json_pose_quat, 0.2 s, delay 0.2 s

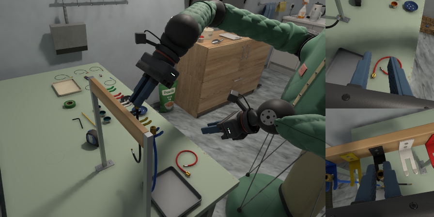R 790 471 396, 47 46 -76, 70 -71 1, 13. L 577 381 268, 67 -41 -62, -57 -82 -7, 28. Camera 667 927 687, 9 -83 -55, -99 -15 5
{"right": {"position": [0.790, 0.471, 0.396], "rotation": [0.130, -0.867, -0.358, -0.323], "gripper": 0.013}, "left": {"position": [0.577, 0.381, 0.268], "rotation": [0.101, 0.855, -0.282, 0.424], "gripper": 0.028}}

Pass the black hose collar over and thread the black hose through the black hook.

{"right": {"position": [0.799, 0.482, 0.387], "rotation": [0.131, -0.866, -0.357, -0.324], "gripper": 0.000}}
